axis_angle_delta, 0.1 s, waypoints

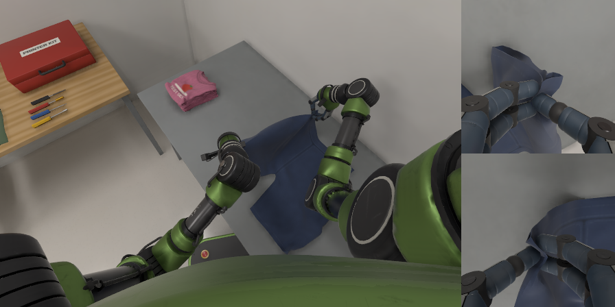R 566 -455 151, 12 6 -99, -89 -43 -14, 0, tips 0 -6 142, 12 6 144, -12 6 144. L 411 -69 242, 35 -6 -93, 93 9 35, 0, tips 0 3 140, 12 -8 144, -12 -7 144. Base. Camera 94 -13 883, 43 -8 -90, -18 -98 0

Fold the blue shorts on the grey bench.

right position: -1.7 -0.9 0.8; rotation: 0.01 0.99 0.11 0.3; thumb: 0.0 1.8 -1.0; index: 0.0 -1.4 -0.6; middle: 0.0 -1.4 -0.6
left position: -2.3 -1.3 1.3; rotation: -0.39 -0.74 -0.55 1.8; thumb: 0.0 -1.6 -0.9; index: 0.0 1.5 -0.7; middle: 0.0 1.5 -0.7
base: 0.0 0.0 0.1
